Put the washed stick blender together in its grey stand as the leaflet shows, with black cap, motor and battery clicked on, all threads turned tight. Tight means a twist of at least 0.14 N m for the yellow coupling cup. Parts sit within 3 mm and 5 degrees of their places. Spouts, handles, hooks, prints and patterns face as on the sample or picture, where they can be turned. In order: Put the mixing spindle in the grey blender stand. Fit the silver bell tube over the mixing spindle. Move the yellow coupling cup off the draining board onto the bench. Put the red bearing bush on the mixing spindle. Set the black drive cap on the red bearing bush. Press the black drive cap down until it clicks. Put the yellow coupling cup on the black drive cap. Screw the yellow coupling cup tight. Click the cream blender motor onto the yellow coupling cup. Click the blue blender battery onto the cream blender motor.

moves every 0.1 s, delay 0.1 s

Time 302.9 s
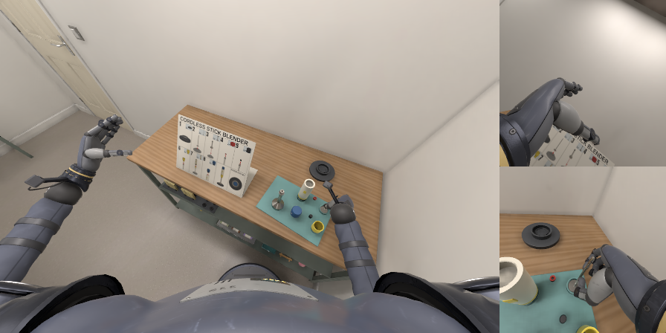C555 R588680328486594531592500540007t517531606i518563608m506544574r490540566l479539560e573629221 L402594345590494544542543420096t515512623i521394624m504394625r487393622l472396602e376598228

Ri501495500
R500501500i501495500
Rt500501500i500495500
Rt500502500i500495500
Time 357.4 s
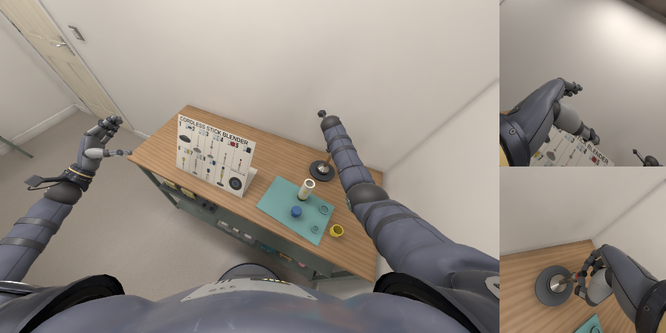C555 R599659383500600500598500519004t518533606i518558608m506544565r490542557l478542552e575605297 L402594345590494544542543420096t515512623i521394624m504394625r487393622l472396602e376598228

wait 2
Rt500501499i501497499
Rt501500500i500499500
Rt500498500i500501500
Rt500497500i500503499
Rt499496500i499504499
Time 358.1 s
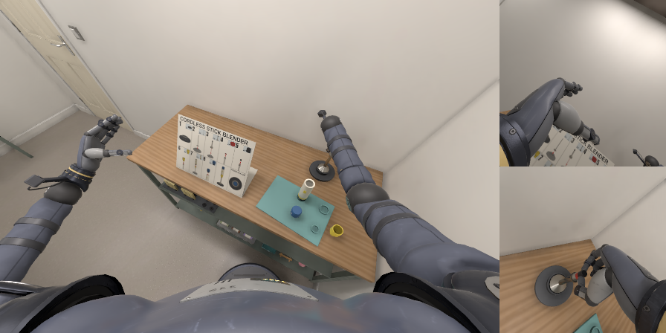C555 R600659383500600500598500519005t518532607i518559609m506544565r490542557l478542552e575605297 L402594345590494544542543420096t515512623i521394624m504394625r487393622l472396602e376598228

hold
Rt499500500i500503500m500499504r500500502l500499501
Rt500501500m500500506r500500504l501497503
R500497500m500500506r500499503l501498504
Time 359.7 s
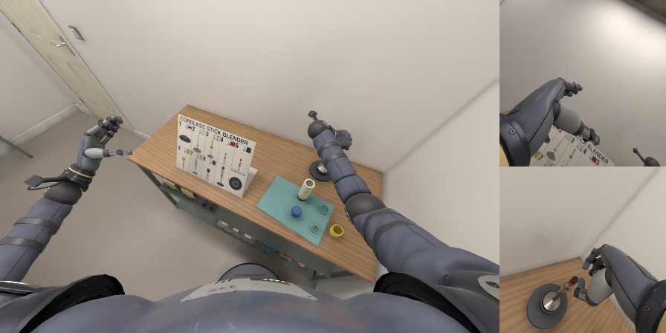C555 R598649383528595514594470517010t517529607i518565608m506543574r490540566l479539560e575610292 L402594345590494544542543420096t515512623i521394624m504394625r487393622l472396602e376598228

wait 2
R500500500
hold
Rt504502501i499503502m500500501
Rt525514502i498517509m499499515r500499507l500500501
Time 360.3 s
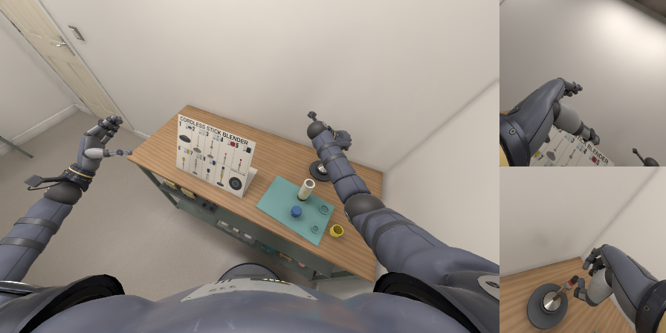C555 R598649383528595514594470517010t518529607i518565608m506543574r490540566l479539560e574610292 L402594345590494544542543420096t515512623i521394624m504394625r487393622l472396602e376598228

Rt542532495i501549507m498529545r498507532l499500514
Rt542547481i504567490m497581543r494547553l493521539
Rt520553470i508554481m499601512r491592532l483564536
Rt497544471i508524486m500573485r494589500l479577511
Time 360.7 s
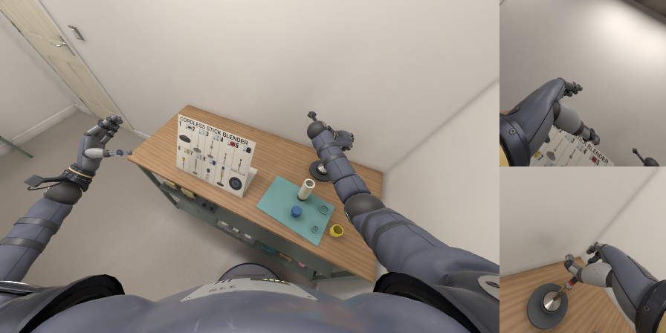C555 R598649383528595514594470517029t566568598i519626611m504598627r485566616l476549591e574610292 L402594345590494544542543420096t515512623i521394624m504394625r487393622l472396602e376598228

Rt489527481i506509492r499551482l486554489
Rt495510491i502500501m501506495r501514489
Rt498495504i494479517m500479513r501494504l500502498
Rt494479513i491446529m500431515r503455516l503479511
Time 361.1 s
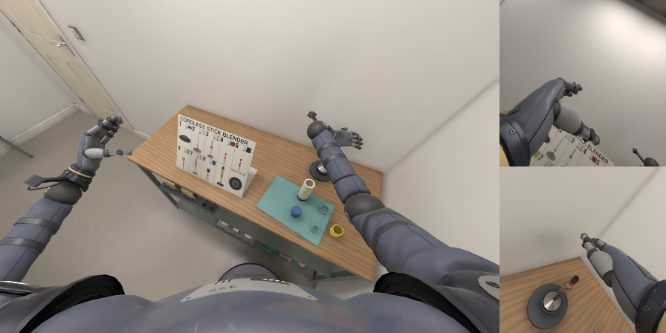C555 R598649383528595514594470517026t560602573i526640601m504646609r483637605l458616591e574610292 L402594345590494544542543420096t515512623i521394624m504394625r487393622l472396602e376598228

Rt482465514i492421521m501405481r506415496l512443508
Rt470456503i497436507m502427453r506418458l517428477
Rt471463494i501465498m502469456r504454451l514449459
Rt482478494i501489498l508482467
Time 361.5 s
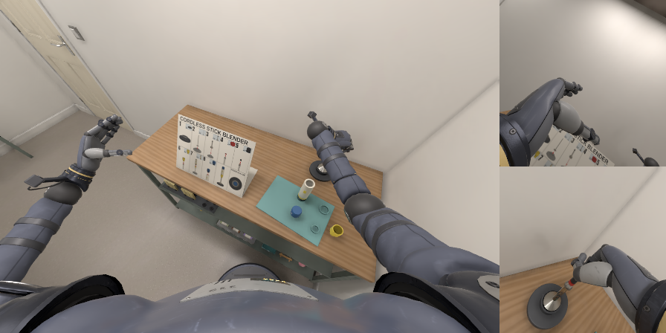C555 R598649383528595514594470517000t536561586i516559627m506546586r489543587l472545585e574610292 L402594345590494544542543420096t515512623i521394624m504394625r487393622l472396602e376598228

Rt491490496i500497499m500499494l503498488
Rt496496498i500494498m500500497r500500494l501500495
R500502500l500501496
R500507500i501496499l500501497
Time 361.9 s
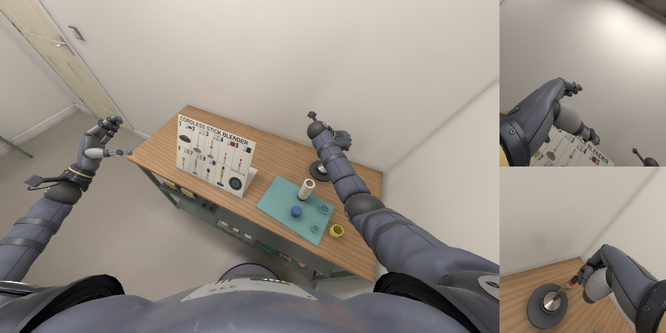C555 R598650383528595514594470517000t522545581i517550625m506544575r490540568l478538562e574610292 L402594345590494544542543420096t515512623i521394624m504394625r487393622l472396602e376598228

R500512500i500497499
R500517499i500499500
R500519499i500498500
R500523498
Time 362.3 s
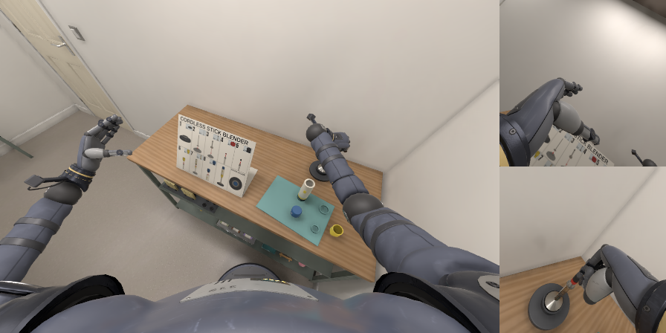C555 R599652385528595515594469516000t521544580i517549625m506544574r490540566l477539560e574610293 L402594345590494544542543420096t515512623i521394624m504394625r487393622l472396602e376598229

R501524499i500498499
Ri500498499
hold
hold
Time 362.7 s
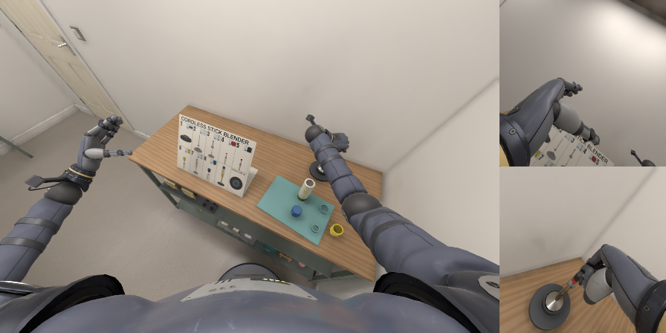C554 R599653385530594517593468516000t521544580i517552625m506544574r490540566l477539560e574610294 L402594346590494544542543420096t515512623i521394624m504394625r487393622l472396602e377598230

Ri501495499
hold
hold
R503526499i501494498
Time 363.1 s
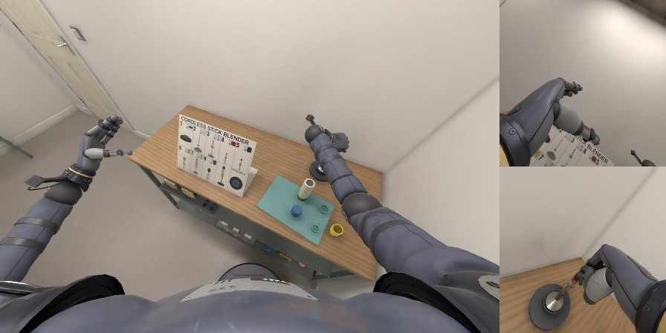C554 R599653385530594517593468516000t521544580i517551626m506544574r490540566l477539560e574610294 L402594346590494544542543420096t515512623i521394624m504394625r487393622l472396602e377598230

R503527499i501493497
R503529499i501492497
R503530499i501493498
R502531499497500503500i501495498
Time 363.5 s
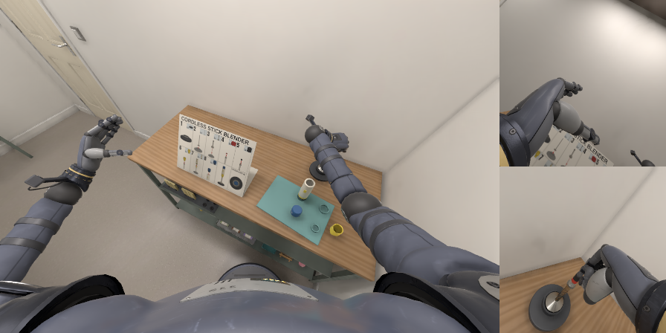C554 R599653386530594517593467516000t521544580i517551625m506544574r490540566l477539560e574610295 L402594346590494544542543420096t515512623i521394624m504394625r487393622l472396602e377598231

Ri501492497
hold
Ri502488496
hold
